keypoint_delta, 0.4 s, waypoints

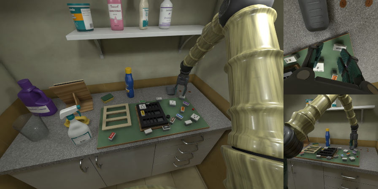R 312 562 756, -2 100 -2, 91 1 -42, 54. Base. Head -15 38. Camera 658, 0 61 79, 100 0 0

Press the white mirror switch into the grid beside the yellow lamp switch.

R537503516498500494504500509 B500500499
